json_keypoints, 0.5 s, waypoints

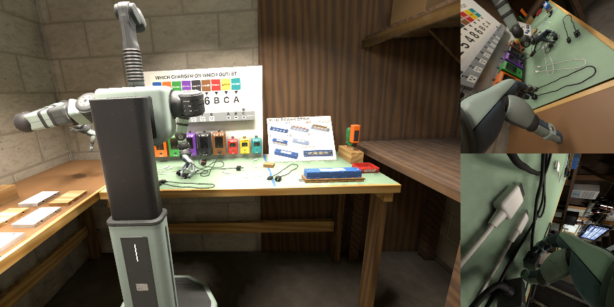R 288 -96 16, -61 33 -72, -48 -88 0, 38, tips 13 14 104, 20 65 105, 6 64 105, -8 34 56. L 333 382 174, 0 -1 -100, -43 90 -1, 81, tips 13 10 103, 18 -89 104, 3 -90 105, -11 -90 102. Base. Camera -905 -416 447, 97 6 -25, 4 -100 -5
{"right": {"points": [361.7, -135.4, 102.0, 301.9, -70.4, 15.8, 274.3, -121.5, 16.0], "thumb": [12.7, 13.8, 104.3], "index": [19.6, 64.7, 105.3], "middle": [5.5, 64.4, 105.2], "ring": [-8.3, 33.8, 56.0]}, "left": {"points": [332.9, 382.6, 293.5, 311.9, 427.1, 173.0, 354.8, 336.1, 174.0], "thumb": [12.6, 10.3, 103.3], "index": [17.7, -89.0, 104.3], "middle": [3.4, -89.5, 105.3], "ring": [-10.6, -90.1, 102.1]}, "base": [0.0, 0.0, 0.000]}

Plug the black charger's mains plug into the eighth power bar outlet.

{"right": {"points": [361.8, -135.3, 102.1, 297.5, -78.5, 15.8, 278.8, -113.1, 16.0], "thumb": [12.8, 21.9, 104.4], "index": [19.6, 55.4, 105.3], "middle": [5.5, 54.8, 105.3], "ring": [-8.3, 34.6, 55.5]}, "left": {"points": [332.9, 382.6, 293.5, 311.9, 427.0, 173.0, 354.8, 336.0, 174.0]}, "base": [0.1, 0.1, 0.000]}
